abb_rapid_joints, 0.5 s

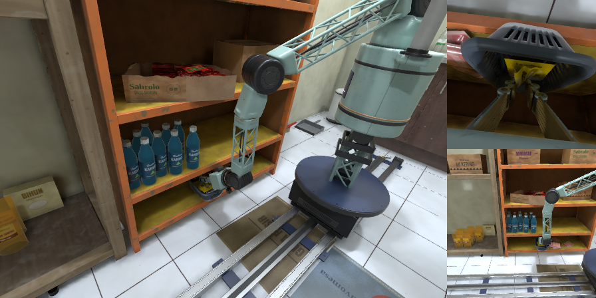R joints -48 113 70 68 -58 3, 697 340 176, 77 -31 -55, 38 93 0, 24. Torso joints 97. Base. Camera 165 1221 1005, 37 -77 -52, -87 -48 9
MoveAbsJ [-47.7,112.6,70.4,68.1,-57.7,3.2], vmax, fine, tool0;
g_MoveTo 23.7;
Set_torso [96.5];
Set_base [0.0,0.0,0.0];

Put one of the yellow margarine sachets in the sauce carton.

MoveAbsJ [-47.5,112.4,70.8,67.6,-57.9,3.5], vmax, fine, tool0;
g_MoveTo 7.8;
Set_base [0.1,0.1,0.0];
